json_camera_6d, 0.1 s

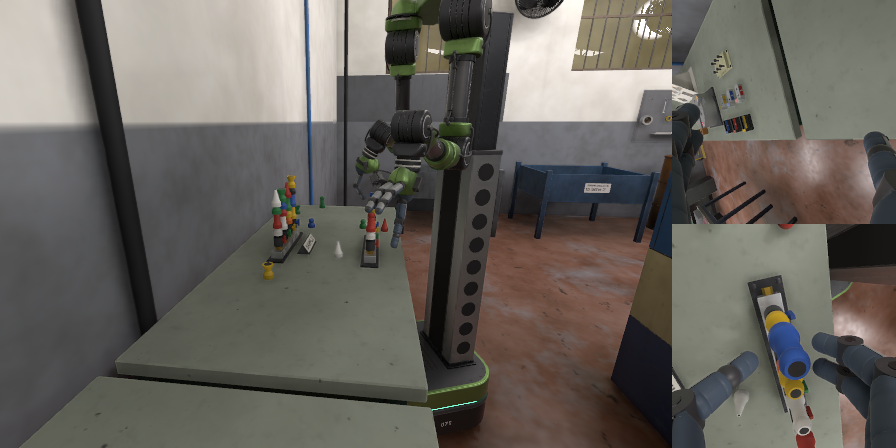R 135 -112 1302, 15 96 24, 96 -8 -26, 43, tips 0 -29 145, 12 30 146, -12 31 146. L 109 4 736, -40 84 -36, 40 52 76, 126, tips 0 75 145, 12 -74 147, -12 -74 147. Base. Camera 462, 0 -96 -29
{"right": {"position": [0.135, -0.112, 1.302], "rotation": [0.234, -0.269, 0.934, 0.961, -0.081, -0.264], "gripper": 0.043, "thumb": [0.000, -0.029, 0.145], "index": [0.012, 0.030, 0.146], "middle": [-0.012, 0.031, 0.146]}, "left": {"position": [0.109, 0.004, 0.736], "rotation": [-0.821, -0.161, 0.548, 0.403, 0.516, 0.755], "gripper": 0.126, "thumb": [0.000, 0.075, 0.145], "index": [0.012, -0.074, 0.147], "middle": [-0.012, -0.074, 0.147]}, "base": [0.000, 0.000, 0.000]}

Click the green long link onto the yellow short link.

{"right": {"position": [0.124, -0.146, 1.304], "rotation": [0.259, -0.271, 0.927, 0.954, -0.077, -0.289], "gripper": 0.044, "thumb": [0.000, -0.031, 0.145], "index": [0.012, 0.031, 0.146], "middle": [-0.012, 0.031, 0.146]}, "left": {"position": [0.109, 0.004, 0.736], "rotation": [-0.821, -0.161, 0.548, 0.403, 0.517, 0.755], "gripper": 0.126, "thumb": [0.000, 0.075, 0.145], "index": [0.012, -0.074, 0.147], "middle": [-0.012, -0.074, 0.147]}, "base": [0.000, 0.000, 0.000]}
